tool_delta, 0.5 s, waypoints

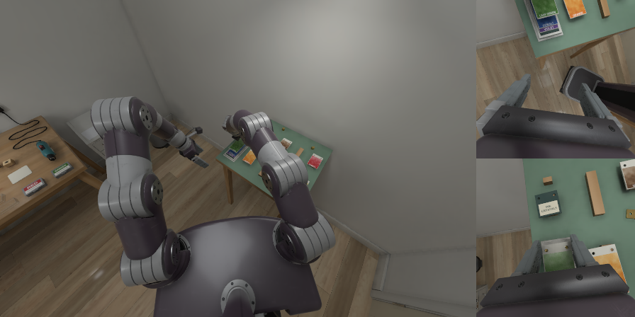R 38 704 636, 33 85 42, 79 -1 -61, 57. L -176 649 447, 43 90 8, 38 -10 -92, 94. Base. Camera 760, 0 83 56, 100 0 0

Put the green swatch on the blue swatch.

R497500504500500500490 L500500500500500500500 B500500500
